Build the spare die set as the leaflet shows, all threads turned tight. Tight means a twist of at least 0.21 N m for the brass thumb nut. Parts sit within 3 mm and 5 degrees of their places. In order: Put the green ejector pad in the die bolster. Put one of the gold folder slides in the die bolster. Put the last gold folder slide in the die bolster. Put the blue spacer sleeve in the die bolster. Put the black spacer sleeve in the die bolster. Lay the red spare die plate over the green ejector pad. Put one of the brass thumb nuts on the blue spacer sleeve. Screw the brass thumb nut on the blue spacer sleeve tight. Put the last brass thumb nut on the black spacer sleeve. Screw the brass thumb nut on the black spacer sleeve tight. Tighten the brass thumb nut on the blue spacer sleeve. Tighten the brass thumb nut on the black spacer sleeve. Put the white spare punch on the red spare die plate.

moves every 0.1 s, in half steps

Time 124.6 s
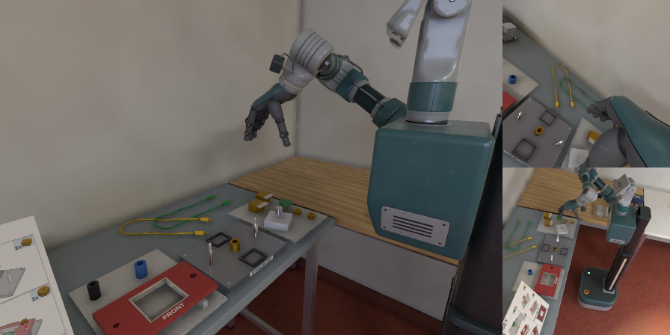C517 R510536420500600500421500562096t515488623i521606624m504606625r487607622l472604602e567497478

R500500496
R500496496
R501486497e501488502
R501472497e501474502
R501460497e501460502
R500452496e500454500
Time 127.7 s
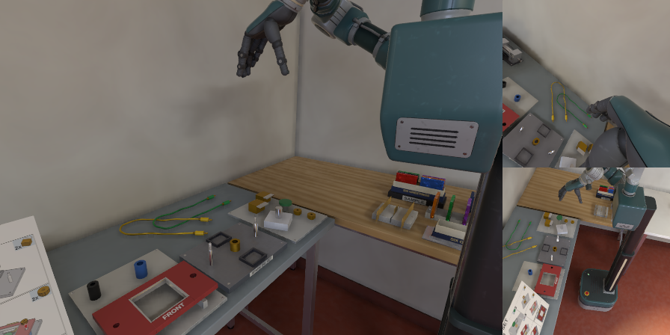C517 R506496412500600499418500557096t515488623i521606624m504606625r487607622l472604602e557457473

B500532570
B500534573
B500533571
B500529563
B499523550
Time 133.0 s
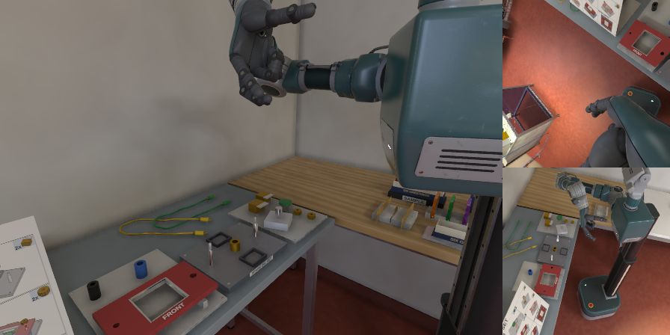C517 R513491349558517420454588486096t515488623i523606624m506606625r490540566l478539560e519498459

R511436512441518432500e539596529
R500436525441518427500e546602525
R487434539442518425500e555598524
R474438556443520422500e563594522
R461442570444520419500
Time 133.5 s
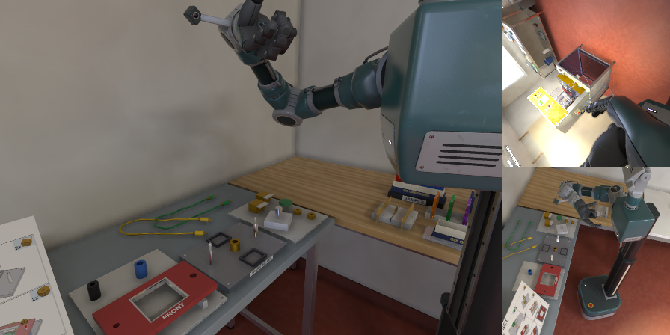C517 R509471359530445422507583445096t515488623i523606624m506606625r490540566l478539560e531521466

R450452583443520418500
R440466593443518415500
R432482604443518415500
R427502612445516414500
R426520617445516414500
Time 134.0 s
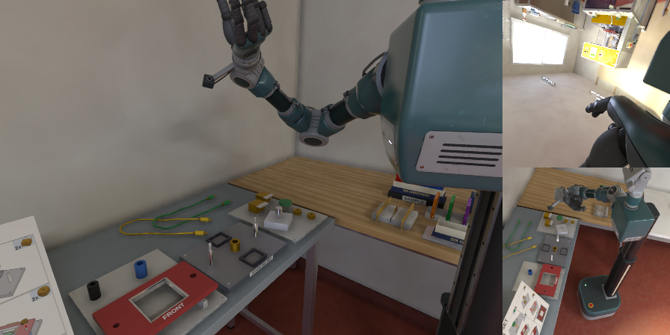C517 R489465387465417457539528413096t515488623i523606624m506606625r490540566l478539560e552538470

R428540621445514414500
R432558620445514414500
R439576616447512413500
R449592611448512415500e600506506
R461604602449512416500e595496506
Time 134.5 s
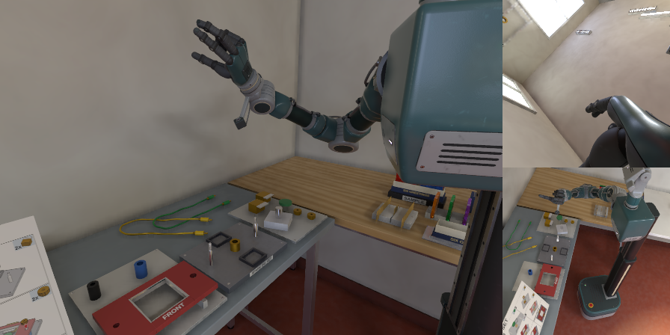C517 R471484419411456495525460412096t515488623i523606624m506606625r490540566l478539560e576545472

R472614593449512421500e589490503
R481620589450512423500
R490626588453516423500
R500632590456522426500
R510636595463526429500
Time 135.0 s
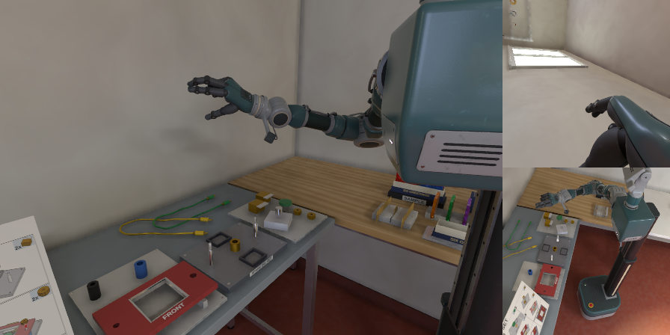C517 R467519443403522513475427437096t515488623i523606624m506606625r490540566l478539560e596541472

R521640603468530431500e558484493
R535640611473532430500e553490489
R553640612476534433500e550498483
R570634610482532435500e548498483
R583624600484528438500e545500482
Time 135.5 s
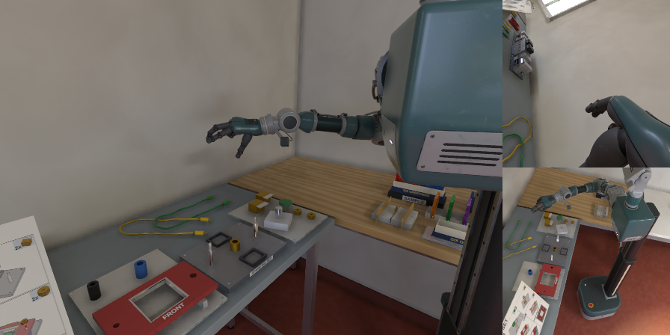C517 R480556471438575524423447465096t515488623i523606624m506606625r490540566l478539560e609539469

R594610587484522443500e542500481
R600596572483516450500e539498480
R603582557484512454500e538496481
R601568545484508459500e534496483
R596556533484506463500e531494485
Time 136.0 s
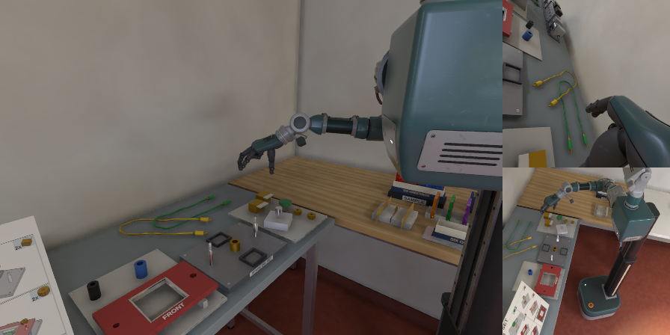C517 R507578487475596516404479481096t515488623i523606624m506606625r490540566l478539560e619539464

R590542525485504469500e527494487
R583534518485504474500e525492488
R573526512486502478500e520492491
R561518507488500482500e516494491
R550512504489500485500
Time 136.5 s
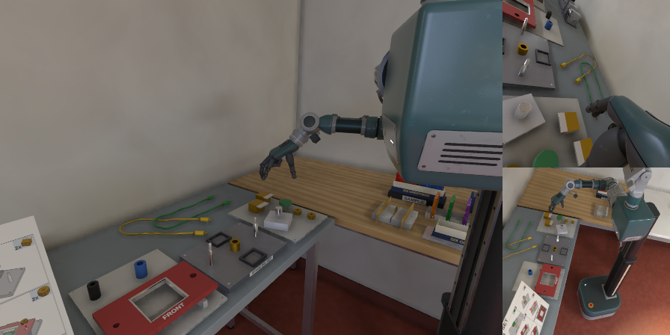C517 R526586491495600504401496484096t515488623i523606624m506606625r490540566l478539560e626537461

R540508503491500489500
R531504501493500492500
R518502499497500495500
hold
R501500497
hold
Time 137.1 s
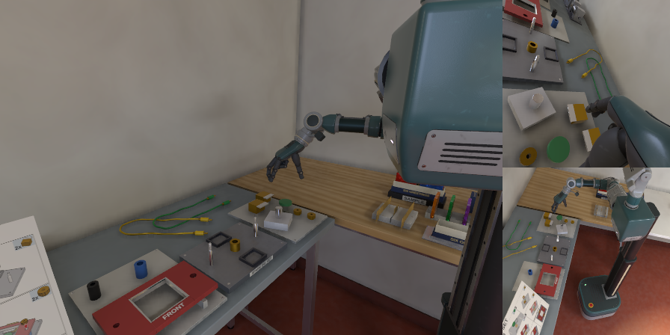C517 R532587491500600500401500484096t515488623i523606624m506606625r490540566l478539560e627537460

hold
hold
hold
R501498497
R503498496
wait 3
R499510498t500504501i500493501m500496500
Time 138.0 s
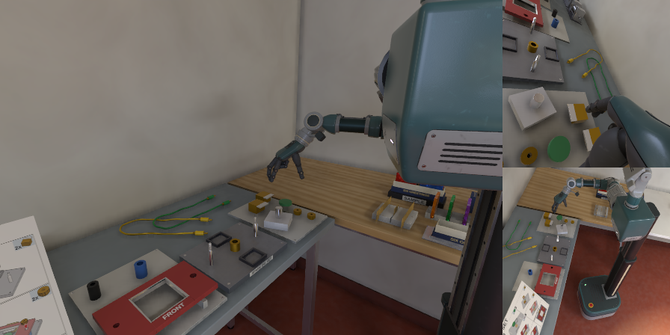C517 R532587491500600500401500484096t515488623i523605624m506606625r490540566l478539560e628537460

R499522498i500492501m500495500
R499530498t500504501i500493501m500495500
R499528498500500500500t500507500i501495500m500495500
R501528497t500506500i501495500m500495500
R501528497t500505500i500496500m500495500
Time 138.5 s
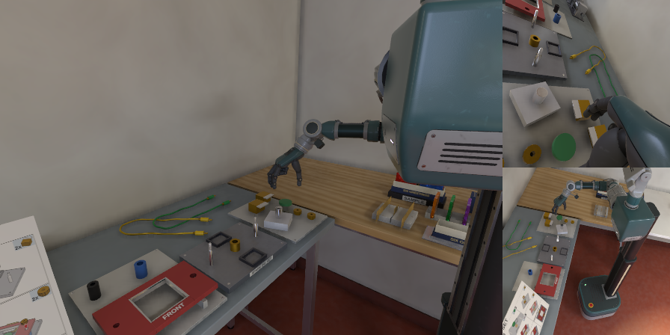C517 R532594491500600500401500484083t515498624i524593626m506597625r490540566l478539560e627538459

R501528497t500506500i500496500m500495500
R499528498t500506500i500496500m500495500
R499534498t500506500i500496500m500495500
R500538496t500506500i500496500m500495500
R501540497t500505500i500496500m500495500
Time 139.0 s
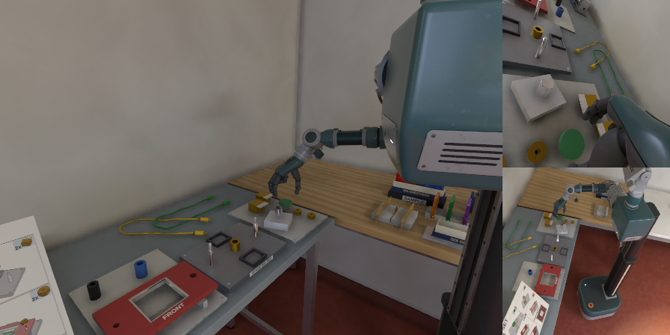C517 R532603491500600500401500484067t515506624i524587626m506589625r490540566l478539560e625541458

R501536497t500505500i500496500m500495500
R501532497t500505500i500495500m500495500
R501528497t500505500i500495500m500495500
R501524497t500504500i500495500m500495500
R501516497t500504500i500495500m500495500
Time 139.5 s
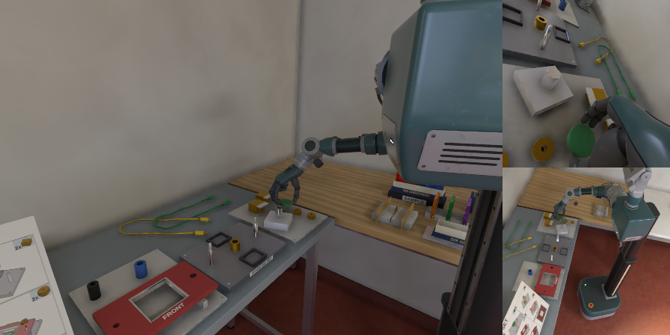C517 R532611491500600500401500484053t515513624i524579626m506581625r490540566l478539560e624545457

R499508498t500504500i500495500m500495500
Rt500504500i500495500m500495500
Rt500504500i500495500m500495500
R501498497t500499500i500499500m500495500
Rt500505499i500497499m500498499
Rt501517497i499492498m500494498r500500498l501500498
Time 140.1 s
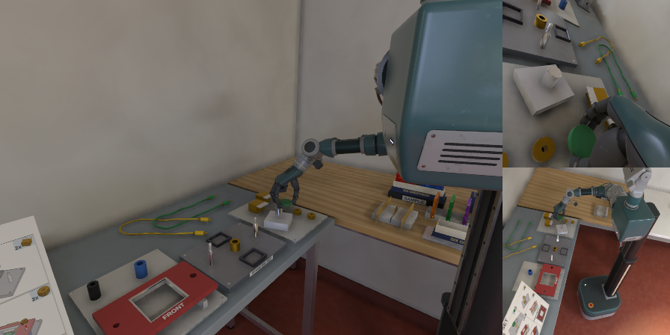C517 R531611491500600500401500484046t515515624i524575626m506576626r490540566l478539560e623545457

Rt502527494i498487497m500489496r500500497
Rt502529493i498486497m500487496r500500497l501500497
Rt502529493i498484497m500486496r500500497
Rr500500497l501500498
Rr500500497l500500498
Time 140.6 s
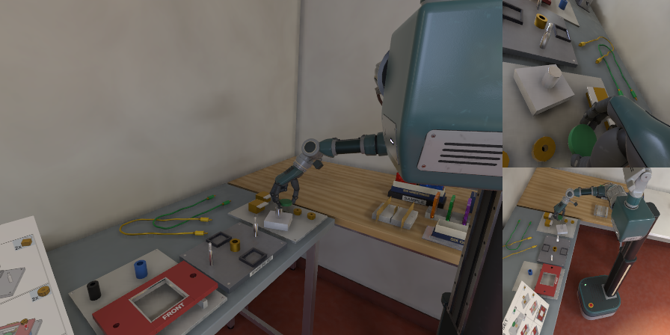C517 R532611491500600500401500484042t515518624i524574625m506575625r490540562l479540556e624545457

Rr500500497l500500498
hold
R501494497r500501497l500501498e499492507
R501486497
R501476497
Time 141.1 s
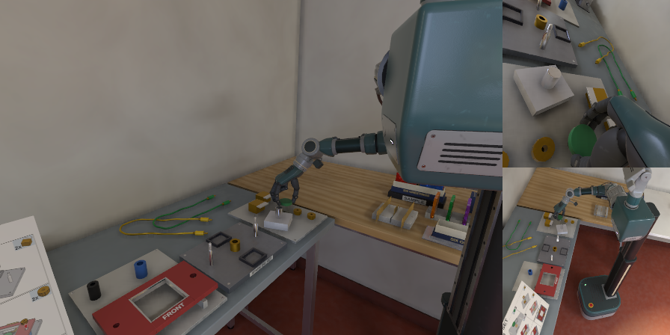C517 R532611491500600500401500484042t515518624i524574625m506575625r490540558l479540553e624544458

R501466497r500501499l500501498
R501460497
R499458498
R489450484500504500500t503529492r499501499
R470434455500514500500
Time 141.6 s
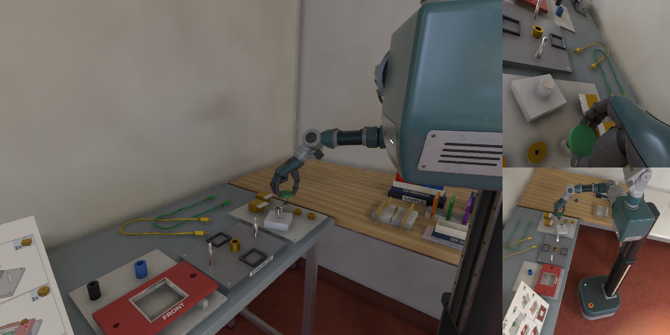C517 R532602491500600500401500484042t515518624i524574625m506575625r490541557l478541551e626540459

R450432423500524500500
R435446396500528500500
R427464385500528500500
R422476381498528501500
R420486382498530501500e435562498
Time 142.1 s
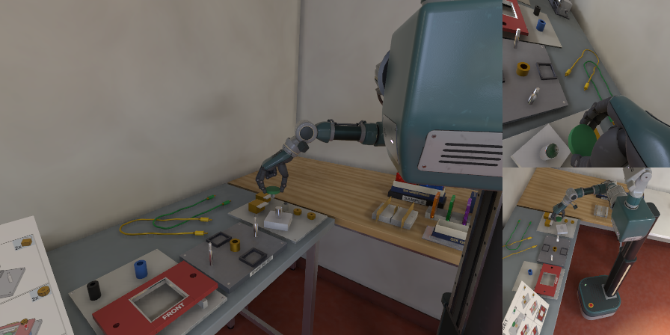C517 R518590470501600501400501504042t515518624i524574625m506575625r490542556l478542551e622542460

R421494379498530501500e417584482
R421502379498530501500e402600463
R422508381498528501500
R423520383500528500500
R426532383501528502500
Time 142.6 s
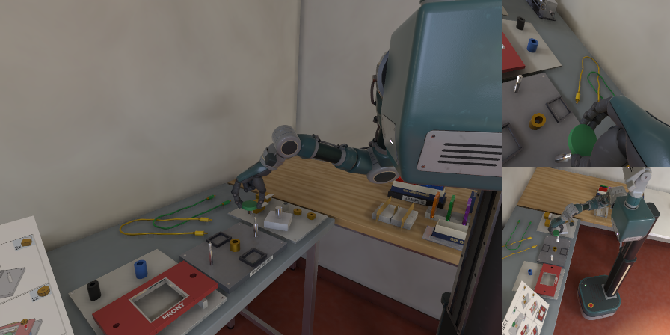C517 R496590437500600499405501532042t515518624i524574625m506575625r490542556l478542551e597566450

R441544402501524502500
R464554435501518502500
R485548469500512500500
R497530490
hold
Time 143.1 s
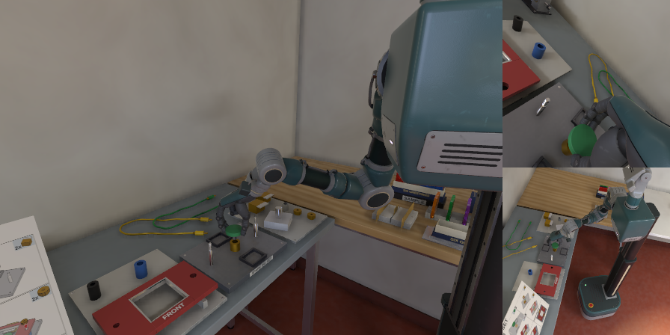C517 R487601423500600499411500545042t515518624i524574625m506575625r490542556l478542551e586576435

R502502499
hold
hold
hold
R502500499
R501504502
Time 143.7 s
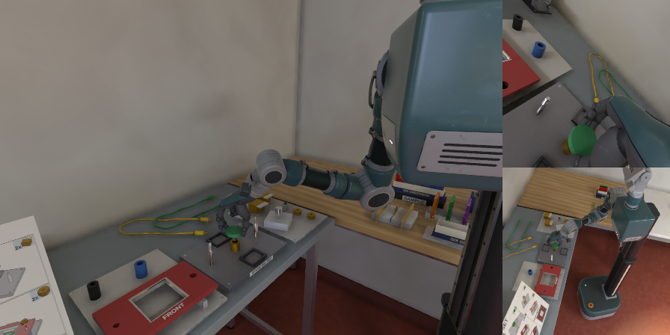C517 R487602423500600499411500545042t515518624i524574625m506575625r490542556l478542551e587576435

R502508503
R501510502
R502510499
R501510497
R501510497
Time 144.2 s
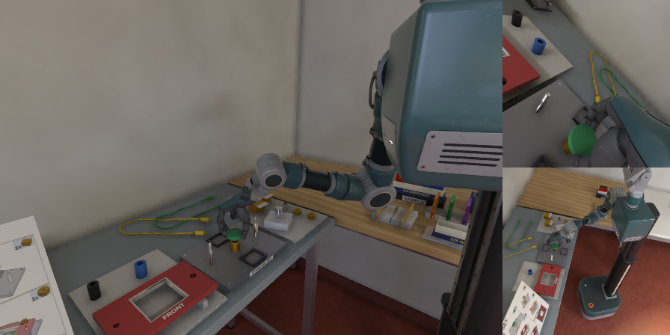C517 R487605424500600499411500545042t515518624i524574625m506575625r490542556l478542551e588576435

R501510497
R501508497
R503508496
R503510498
R503510498
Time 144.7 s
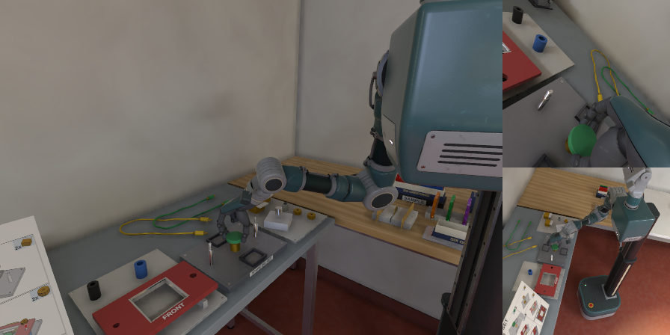C517 R487607424500600499411500545042t515518624i524574625m506575625r490542556l478542551e589576434

R502510499
R501510497
R501510497
R501508497
R501508497
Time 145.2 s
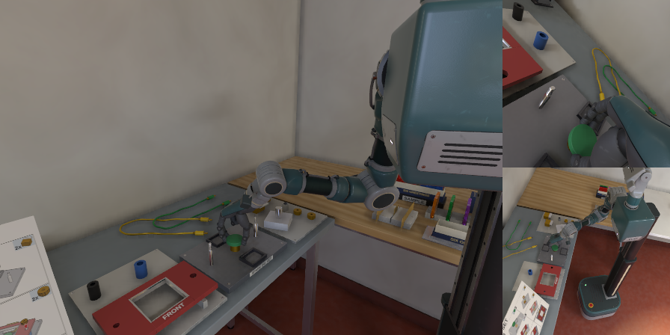C517 R487609424500600499411500545042t515518624i524574625m506575625r490542556l478542551e589577434

R501508497
R501500497
R502498499
R502500499
hold
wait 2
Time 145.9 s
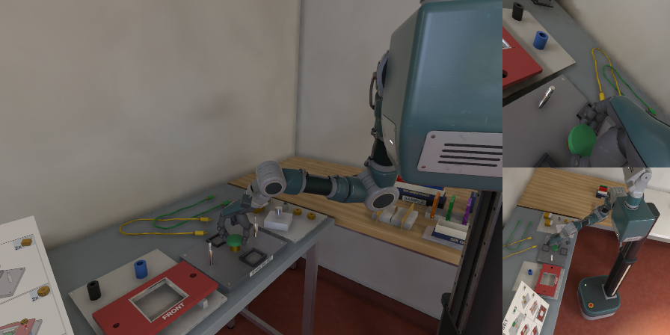C517 R487609424500600499411500545042t515518624i524574625m506575625r490542556l478542551e589577434

Rt504527493i499485497m500487497r500501500
R502502499t502513498i499493499m500494499
Rt499500500i499500500m500500499r500499500
Rt499499500i499501500m500501500r500499500
R501500497t499499500i500501500m500502500
Rt500499500i500502500m500502500
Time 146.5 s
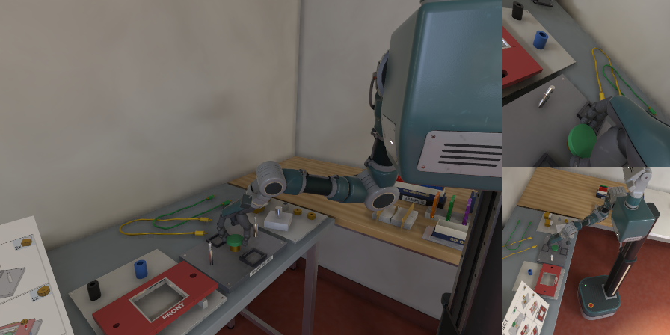C517 R487609424500600499411500545047t515515624i524576626m506577625r490541556l478542551e589577434

R502492499502502499500t500497500i500503500m500503500
R505470504502510499500t500491500i500509500m500508500r500499502l500499501
R506448515501520502500t500488500i500513500m500513500r500499506l501498505
R513440548501540502500t500490500i500511500r500499505l500499504
R521446580500556500500l500499503
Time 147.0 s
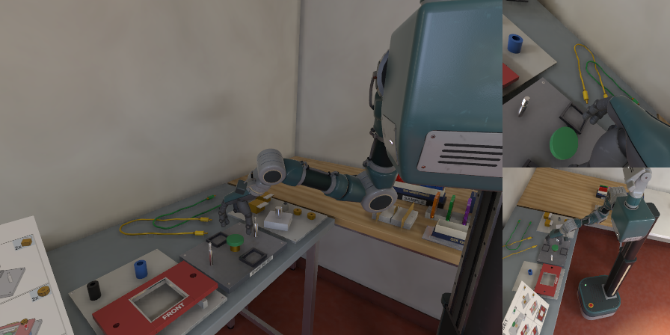C517 R489601428500600500418500557071t515504624i524589626m506590625r490540561l478540555e587577433

R530458603500566500500r500500502l500500502
R532470610500566500500r500500502e488500502
R534480614502568499500r500500502l501500502e483498507
R533484617502568499500r500500502
R534490614502568499500r500500502l500500502
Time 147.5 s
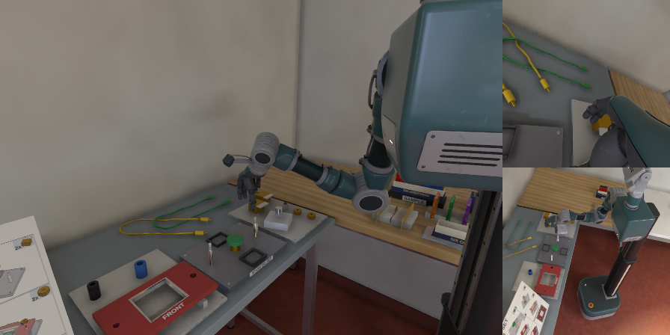C517 R497594459499600499468501595075t515502624i524591626m506591625r490540564l479539558e584578433

R533494612502566499500r500500502l500500502
R534498614502568499500
R534500614502568499500e459490521
R534504614502568499500e456486527
R534508614502566499500e450482530
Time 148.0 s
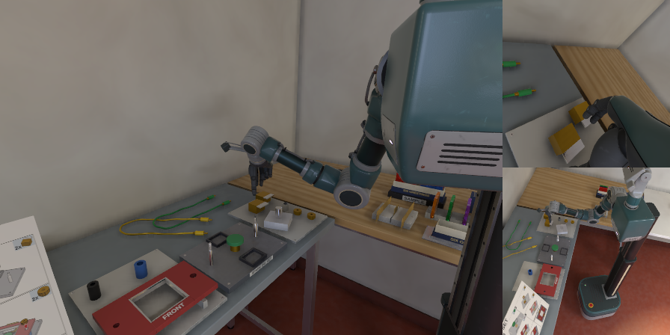C517 R505594488500600499525501597075t515502624i524591626m506591625r490540566l478539559e574576436

R533514612502566499500e445478528
R531520604503564501500e446474530
R524530580503552501500
R517534550502536499500
R509524520502518499500
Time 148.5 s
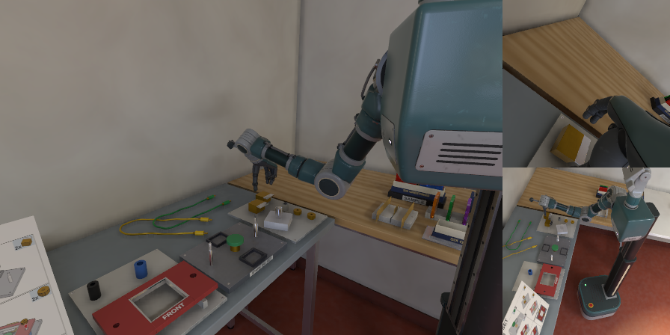C517 R511601509500600499564501576075t515502624i524591626m506591625r490540566l478539559e562571442

R505508504
hold
R501498497
hold
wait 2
R499498498
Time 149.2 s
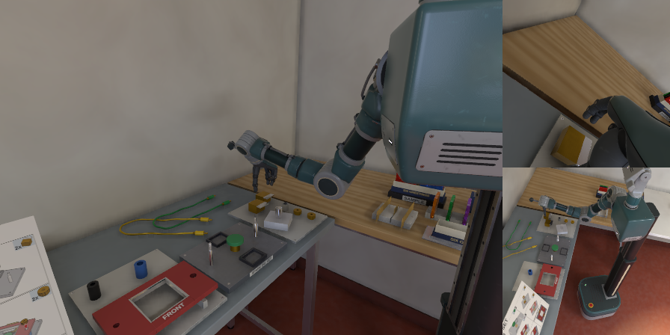C517 R511602509500600500565500576075t515502624i524591626m506591625r490540566l478539559e562571442

hold
hold
hold
R503516496500502500500t500503500i500499500m500497500
R505534497t500505500i500497500m500495500
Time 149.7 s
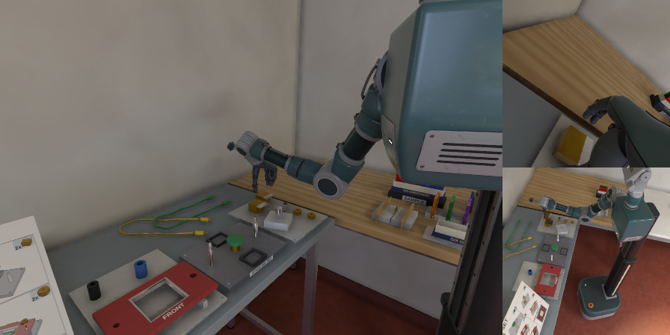C517 R510604509500600500566500575072t515503624i524591626m506590625r490540566l478539559e561571441

R505546497t500505500m500495500
R504542500t500505500i500497500m500495500
R503534498t500505500i500497500m500495500
R501524497t500505500i500497500m500495500
R503512496t500504500i500497500m500495500
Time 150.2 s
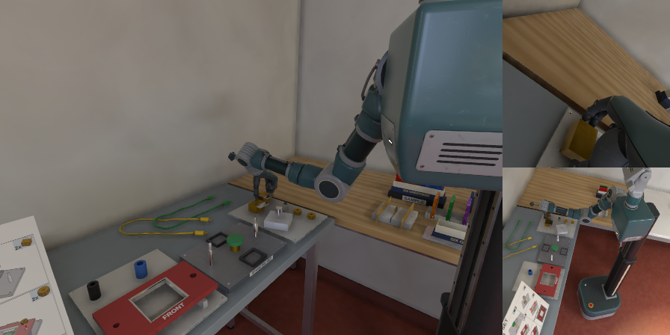C517 R511613509500600500566500575058t515511624i524586626m506582625r490540566l478539559e562572439

R501504497t500504500i500496500m500495500
Rt500504500m500495500
R501498497t500504500i500496500m501495500
Rt500504500i500496500m501500500
Rt499499500i500495500m500501500
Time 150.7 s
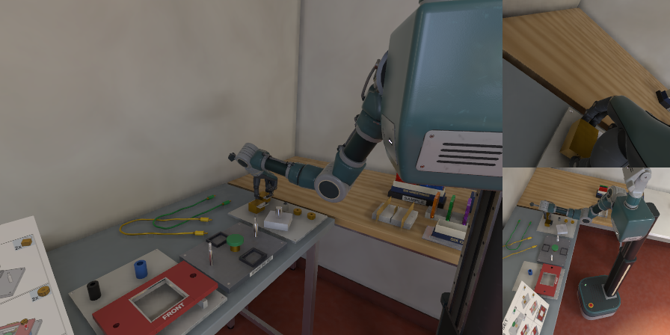C517 R511613509500600500566500575049t516515625i524580626m507578625r490540566l478539559e562572439

Ri500495500
Ri500494500
Rt500502500i500499500m500499500
Rt501514499i499495499m500494499r500500499l501500499
Rt502526495i499489498m500488497r500500497l501500497
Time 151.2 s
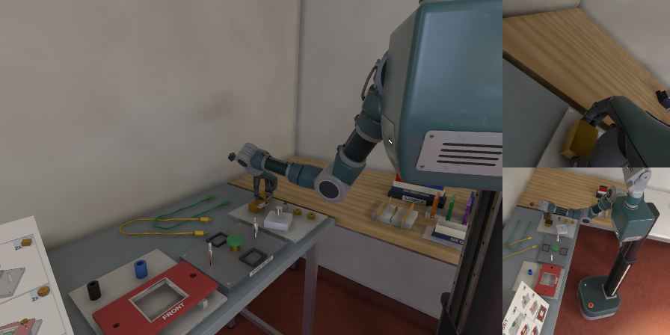C517 R511613509500600500566500575047t515515625i524576626m506577625r490540566l479539559e562572439

Rt503532491i499484496m500485495
Rt502531492r500500497l501500497
Rt502532491i498482496m499483495r500500497
Rl500500498
R503496496r500500497l500500498
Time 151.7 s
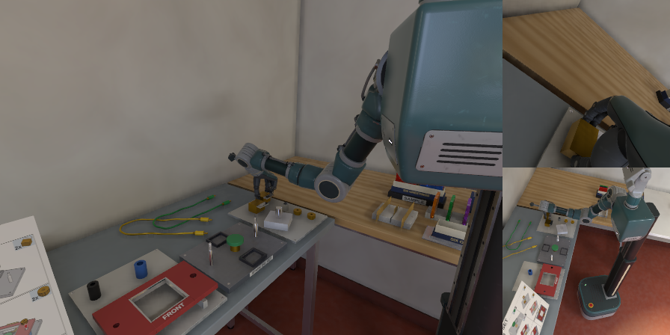C517 R511613509500600500566500575044t515517624i523576625m506576625r490540561l479540555e562572439

hold
Rr500501497l500501498
hold
hold
R500474496500486500500r500501499l500501499
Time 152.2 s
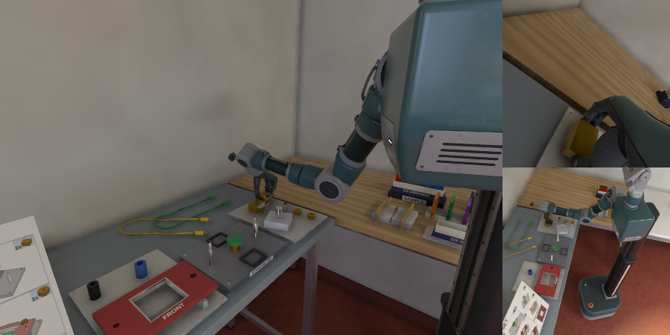C517 R511613509500600500566500575044t515517624i523575625m506576625r490541558l479540552e562572439

R500450491500470500500
R500432475500452500500
R499428457500440500500r499501499l500501499
R495434441500432500500e575504506
R493444430500430500500e575502506
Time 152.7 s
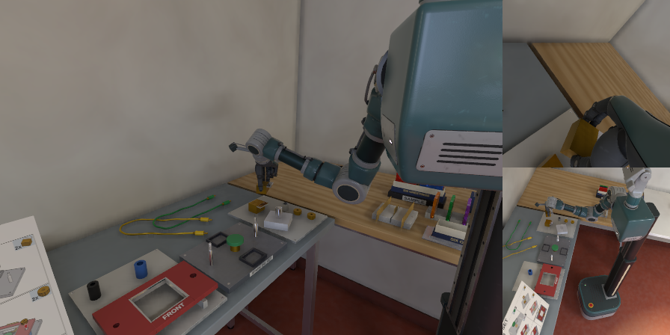C517 R510598500500600500524500597044t515517624i523575625m506576625r490542556l478542551e575574440

R491456423500430500500e573500503
R491462418498430501500e569498500
R492470415498432501500e565492502
R492476415498432501500
R491480414500430500500
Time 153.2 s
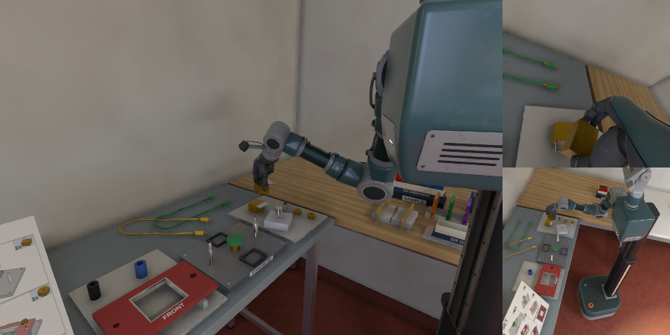C517 R508590480500600500464500593044t515517624i523575625m506576625r490542556l478542551e592573440

R491484414500430500500
R492488411498432501500
R492492411498432501500
R492494411498432501500
R490496412498430501500
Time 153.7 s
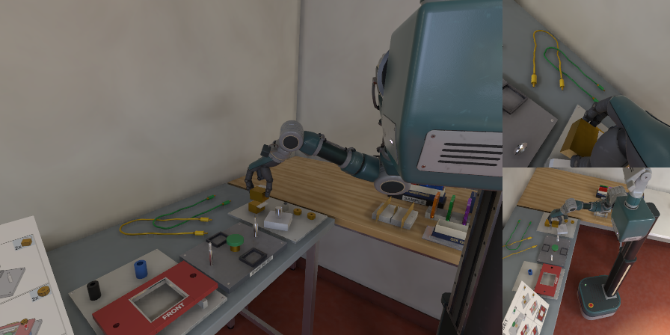C517 R506588458500600500418500557044t515517624i523575625m506576625r490542556l478542551e604569443

R491500414498430501500
R491504414500432500500
R491506414500432500500
R490510412498432501500
R491514414497430499500
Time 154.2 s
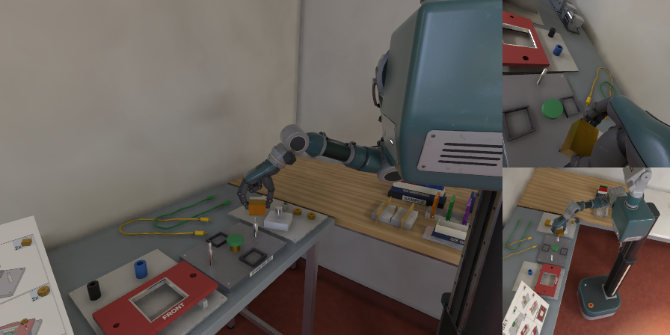C517 R504590437500600500400500500044t515517624i523575625m506576625r490542556l478542551e607562450

R491518414497432499500
R490522416498432501500
R489532419498432501500
R491542427500430500500
R493552438500434500500
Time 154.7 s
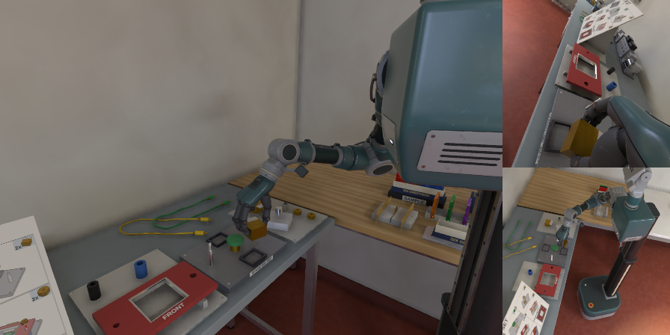C517 R502598417500600500418500443044t515517624i523575625m506576625r490542556l478542551e598559457

R495554459498448501500
R497550479498464501500
R500532491500480500500
R500514496
hold
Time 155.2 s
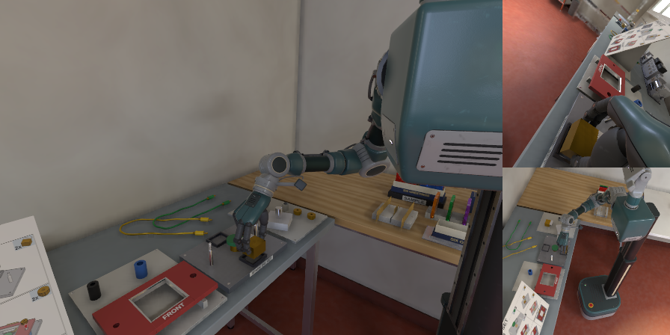C517 R501606413500600500433500426044t515517624i523575625m506576625r490542556l478542551e593560458

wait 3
R502500499
R501500497
R501500497
hold
hold
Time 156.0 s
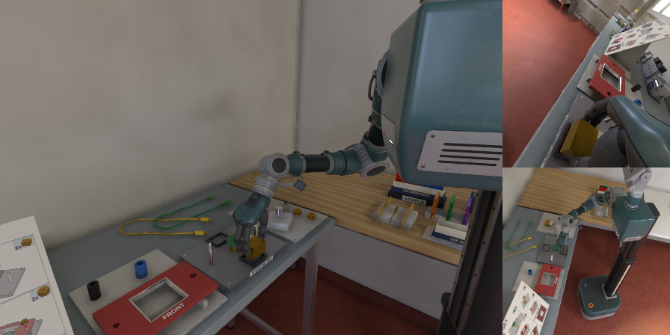C517 R501607413500600500433500426044t515517624i523575625m506576625r490542556l478542551e593560458

R501500497
R499506498
R499510498500498500500
R501510497
R501508497
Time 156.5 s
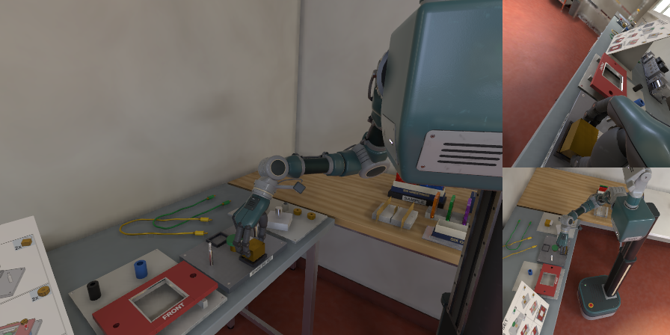C517 R501609413500600500434500425044t515517624i523575625m506576625r490542556l478542551e592561457

R501508497
R501508497
R502508499
R503508498
R503508498
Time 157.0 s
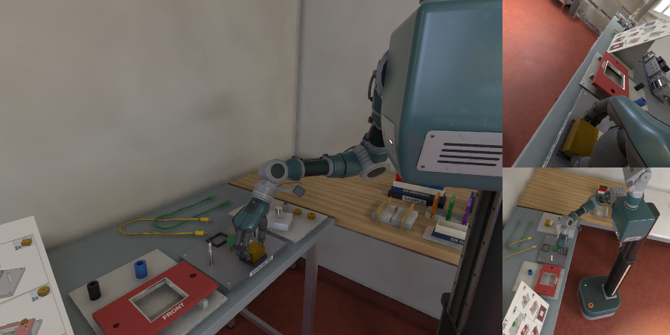C517 R501611413500600500434500425044t514517624i523575625m506576625r490542556l478542551e593561457

R503508496
hold
R501498497
R501498497500500500500
hold
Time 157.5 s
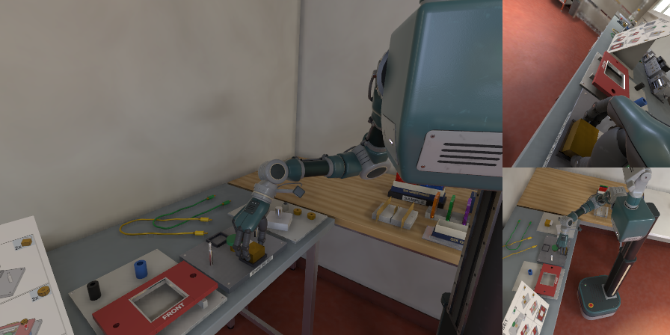C517 R500611413500600499433499425044t514517624i523575625m506576625r490542556l478542551e593561456

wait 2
Rt503531492i499484497m500485496r500501499
R502502499t501515498i500492499m500493499r500501500
Rt500499500i499500500m499500500r500499500
Ri500501500m500501500r500499500
R502500499t500499500i500501500m500501500
Rt500499500i500502500m500502500
R502492499t500497500i500503500m500503500
